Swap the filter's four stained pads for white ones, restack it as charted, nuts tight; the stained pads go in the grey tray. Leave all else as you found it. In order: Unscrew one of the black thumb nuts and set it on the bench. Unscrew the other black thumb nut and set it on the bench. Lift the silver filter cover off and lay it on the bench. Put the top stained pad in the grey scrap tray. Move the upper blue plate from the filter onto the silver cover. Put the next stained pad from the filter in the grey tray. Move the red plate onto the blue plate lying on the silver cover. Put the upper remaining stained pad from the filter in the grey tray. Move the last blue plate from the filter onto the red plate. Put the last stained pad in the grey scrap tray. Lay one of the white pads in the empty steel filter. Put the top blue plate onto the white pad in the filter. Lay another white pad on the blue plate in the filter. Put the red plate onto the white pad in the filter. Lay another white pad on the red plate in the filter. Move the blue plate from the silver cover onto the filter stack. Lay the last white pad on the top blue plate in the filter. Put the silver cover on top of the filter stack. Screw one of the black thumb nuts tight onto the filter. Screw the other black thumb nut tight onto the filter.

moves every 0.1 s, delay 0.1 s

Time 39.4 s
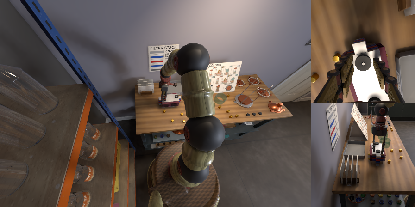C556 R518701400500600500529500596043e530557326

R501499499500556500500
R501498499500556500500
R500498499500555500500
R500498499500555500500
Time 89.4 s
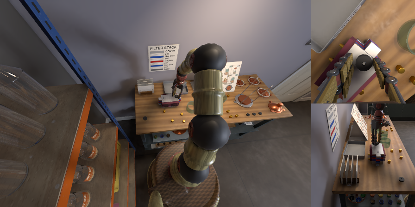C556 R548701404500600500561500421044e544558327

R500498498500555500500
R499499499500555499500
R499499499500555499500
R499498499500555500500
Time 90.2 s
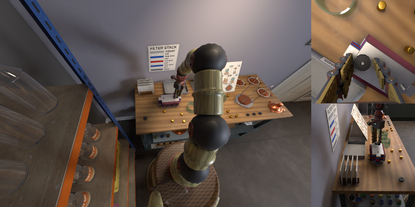C556 R548701404500600500415500447044e544558328

R499498498500532500500
R499498498500511500500
hold
R500499499501500500484
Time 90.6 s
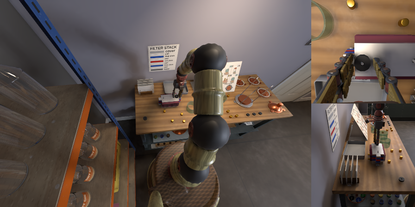C556 R548700404500600500401500484044e544558327

hold
hold
hold
R499498499
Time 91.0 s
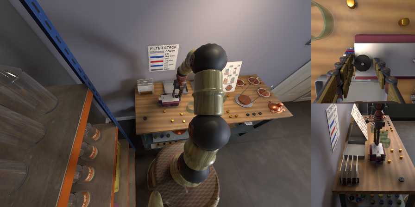C556 R548701404500600500401500484042e544558327

hold
hold
hold
R498498499500496500492
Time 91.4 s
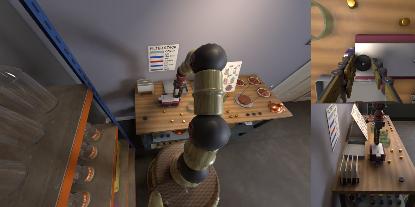C556 R548701404500600500401500484034e544558327

R498498499500477500500
R498498499500456500500
R499498499500446500500
R499498499500444501500
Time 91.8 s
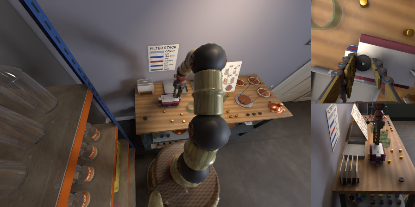C556 R548701404500600500417500443034e544558327

R499498499500444501500
R499498499500444501500
R498498499500444501500
R498498499500444501500
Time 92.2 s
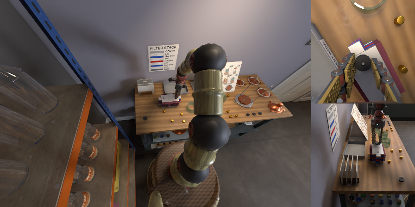C556 R548701404500600500487500401034e544558328

R498498499500444500500
R499498499500445500500
R499498499500445501500
R499498499500444501500
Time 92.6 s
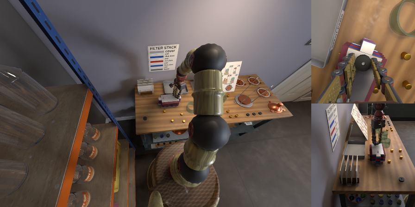C556 R548701404500600500565500424034e544558328

R499498499500444501500
R498498499500445501500
R498498499500445501500
R498498499500444501500
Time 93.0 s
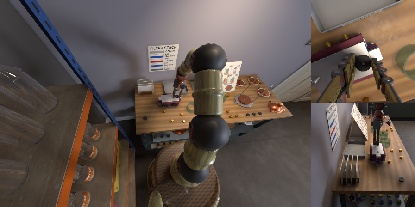C556 R548701404500600500600500497034e544558327

R498498499500444501500
R498498499500445501500
R498498499500445501500
R498498499500445501500
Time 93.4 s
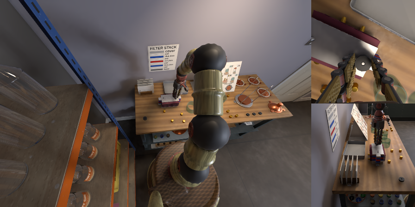C556 R548700404501600500569499572033e544558327

R498498499500445501500
R498498499500444501500
R498498499500444501500
R498498499500445500500
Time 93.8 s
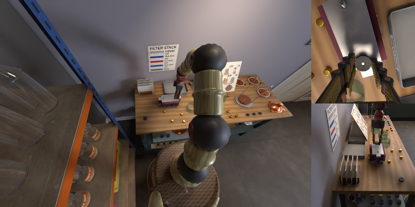C556 R548700404500600500493500600033e544558327

R498498499500445500500
R498498499500445501500
R498498499500444501500
R498498499500448500510
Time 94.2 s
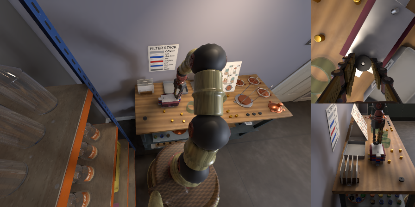C556 R548700404500600500422500562033e544558327

R498498499500468500500
R498498499500489501500
Re500497506
hold
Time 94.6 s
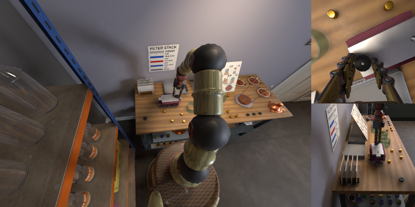C556 R547700404500600500404500527042e544558328

hold
hold
hold
hold
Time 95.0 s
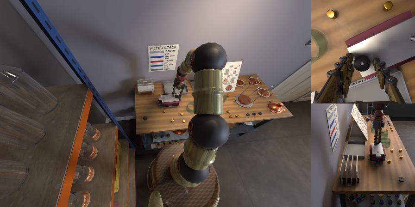C556 R548700404500600500404500528044e544558328

R500498499500523500500
R500498499500546499500
R500498498500554499500
R499498498500555500500
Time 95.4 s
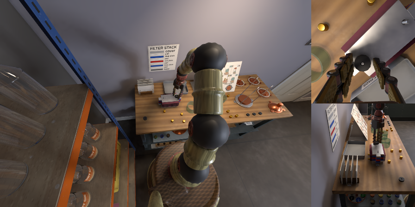C556 R548700404500600500432500573044e544557328

R499498499500556500500
R500499499500555499500
R500499499500555499500
R499498499500555500500
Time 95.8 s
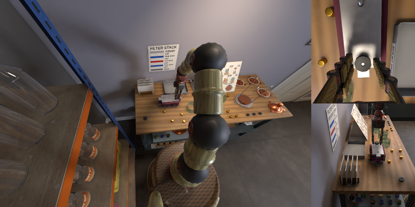C556 R548700404500600500508500600044e544558328

R499498499500555500500
R500498498500556499500
R500498498500556499500
R500498499500555500500
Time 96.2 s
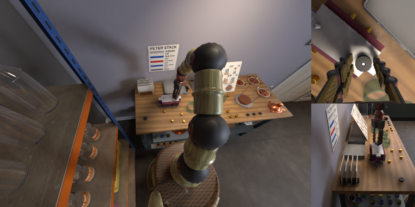C556 R548700404500600500580500560044e544557328

R500499499500555500500
R500499499500555500500
R499498499500555500500
R499498499500555500500
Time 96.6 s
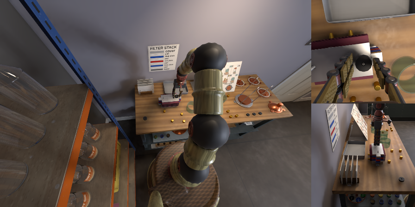C556 R548700404500600500598500482044e544558328

R499498498500555499500
R500498498500556499500
R500498499500556500500
R500498499500555500500
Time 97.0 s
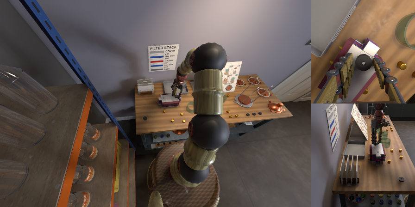C556 R548700404500600500552500415044e544558328

R500499499500555500500
R499499499500555500500
R499498498500555500500
R499498498500555499500
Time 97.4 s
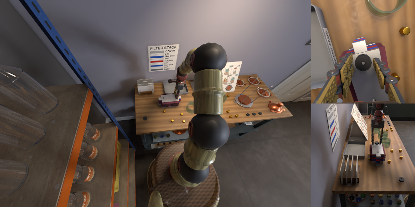C556 R548700404499600500472500404044e544558328

R500498499500556499500
R500498499500556500500
R500498499500555500500
R499498499500551499500
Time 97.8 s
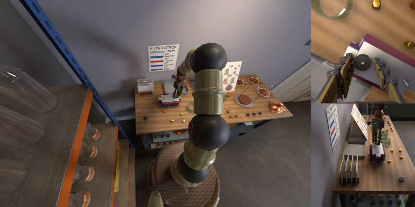C556 R548700404499600500410499456044e544558328

R499499499500532499500
hold
hold
R500498498501500500484
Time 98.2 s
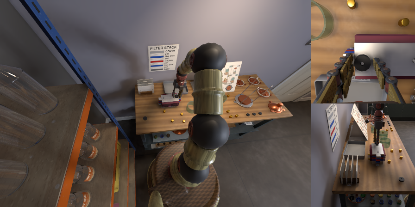C556 R548700404500600500401500483044e544558328

hold
R500498499500500500500
R499498499
hold
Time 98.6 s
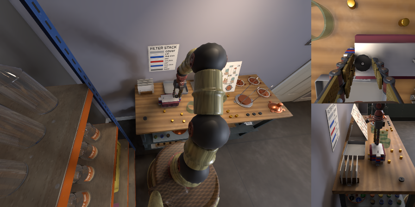C556 R548700404500600500401500483035e544558328

hold
hold
R499498499500500500492
R499498499500496500500
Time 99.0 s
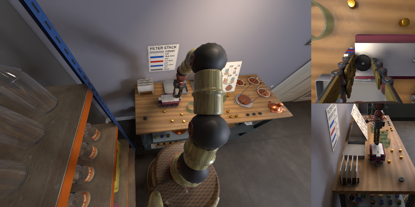C556 R548700404500600500401500483034e544558328

R499498499500478500500
R499498499500457501500
R499498499500447501500
R499498499500446501500
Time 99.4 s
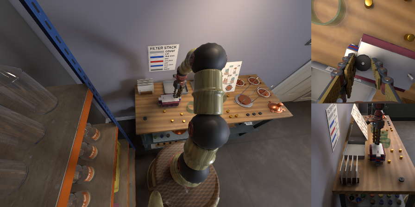C556 R548700404500600500424500435034e544558328

R499498499500446501500
R499498499500446501500
R499498499500446501500
R499497499500446501500
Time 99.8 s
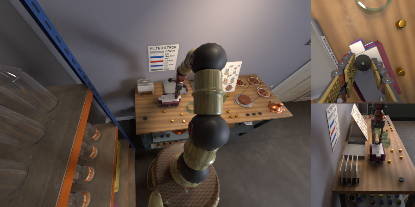C556 R548700404500600500495500400034e544558328

R499497499500446501500
R499497499500446501500
R499497499500446501500
R498497499500446500500
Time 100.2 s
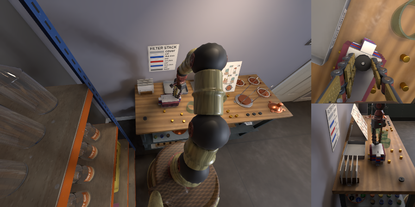C556 R548700404500600500569500428034e544557327

R498497499500446500500
R498497499500446501500
R498497499500446501500
R498497499500446501500
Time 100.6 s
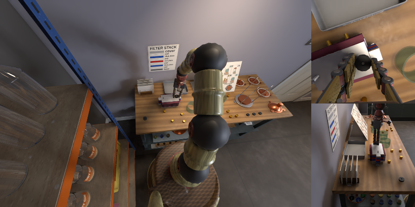C556 R548700404500600500600500500034e544558327

R498497499500446501500
R498497499500446501500
R499497499500446501500
R498497499500450501500
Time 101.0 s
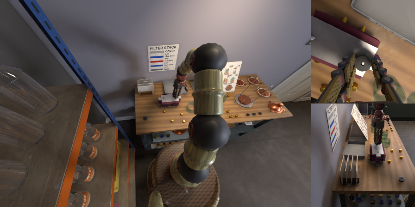C556 R548700404500600500568500573034e544558327

R498498499500469500500
R499498498500489500500
hold
hold
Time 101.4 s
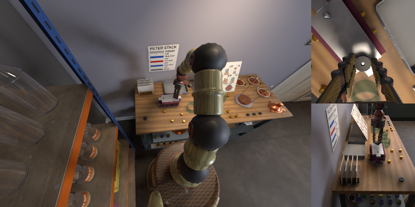C556 R548700404500600500545500589033e544558327

R497488497
R495479495500503500500
R487478489500509500500
R480485482500515501500
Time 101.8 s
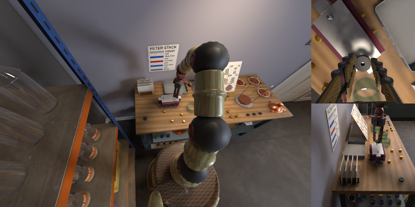C556 R545694402500600500550500587033e542554323

R476493480500517500500
R476498480500518500500
R475499480500519500500
R475499479500519501500
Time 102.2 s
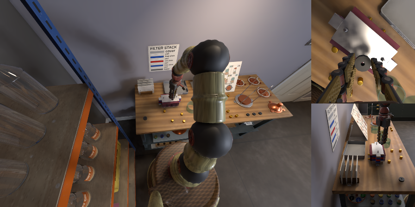C556 R535692394501600501572499570033e538550317

R476498479499518501500
R476498479499518500500
R476499479500518500500
R475499479500518501500
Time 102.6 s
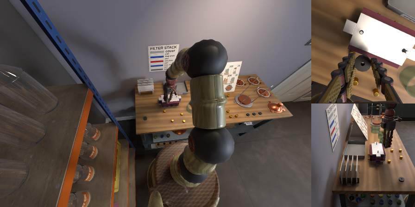C556 R524693385501600500588499547033e534547312

R475498479500518501500
R476498479500519500500
R476499480499519500500
R476499480499518501500
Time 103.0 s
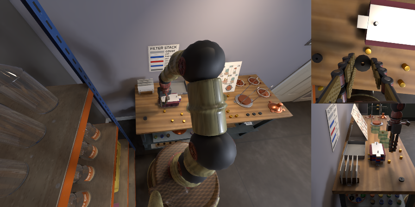C556 R513692377501600500598499521033e529545307

R477499480500518501500
R477500479500518501500
R476503479500518500500
R477511481500518500500
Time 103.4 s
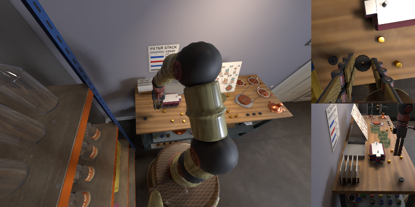C556 R503693368501600500600499494033e525544303

R484527487500513501500
R492542492499507501500
R498548497500503501500
R501544499
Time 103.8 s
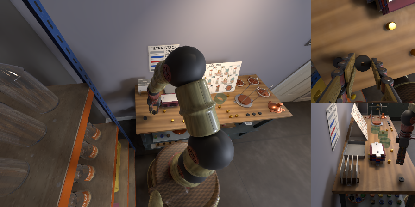C556 R497710364501600499598499480033e519552312

R502533499
R502523499
R502516499
R501513499500500500517
